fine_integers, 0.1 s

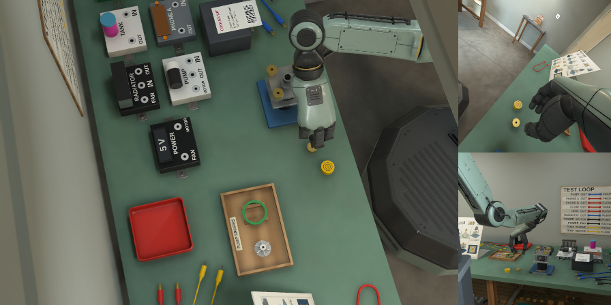R 532 -230 123, 0 0 -100, 39 92 0, 31, tips 19 31 149, 30 81 151, 8 81 150, -13 48 80. Base. Camera 1051 163 1591, -20 -29 -94, -83 56 1
53221,-22955,12286,6176,30770,-53,3101,1908,3114,14906,3029,8106,15054,840,8145,14989,-1331,4848,7978,0,0,0

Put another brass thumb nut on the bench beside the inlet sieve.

53240,-25932,16182,7611,30499,-33,3123,1917,3123,14907,3010,8168,15057,836,8149,14985,-1332,4830,7905,1,0,0
